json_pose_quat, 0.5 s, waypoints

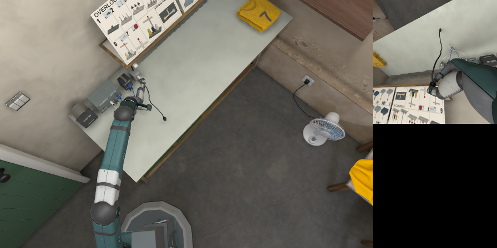R -120 -745 452, -31 -95 -3, 14 -2 -99, 2, tips 15 36 124, 15 60 126, 7 45 62. Base. Camera -287 -170 1583, -1 -31 -95, -100 8 -2
{"arm": {"position": [-0.120, -0.745, 0.452], "rotation": [0.061, -0.161, -0.699, 0.694], "gripper": 0.002, "thumb": [0.015, 0.036, 0.124], "index": [0.015, 0.060, 0.126], "middle": [0.007, 0.045, 0.062]}, "base": [0.000, 0.000, 0.000]}

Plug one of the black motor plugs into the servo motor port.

{"arm": {"position": [-0.118, -0.745, 0.442], "rotation": [0.060, -0.161, -0.699, 0.694], "gripper": 0.000, "thumb": [0.015, 0.043, 0.122], "index": [0.017, 0.051, 0.123]}}
